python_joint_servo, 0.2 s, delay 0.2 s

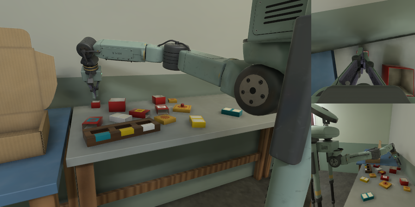R joints 3 102 -92 60 -107 86 -106, 917 260 71, 46 -14 -88, -29 -96 0, 0. Torso joints 562. Base. Camera -1 411 245, 85 -46 -25, -47 -88 1
arm.servo_j([0.060, 1.775, -1.600, 1.050, -1.861, 1.507, -1.853])
arm.gripper.move(0.000)
torso.move(0.562)
base.move(0.000, 0.000, 0.000)

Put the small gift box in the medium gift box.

arm.servo_j([0.060, 1.775, -1.601, 1.051, -1.865, 1.499, -1.850])
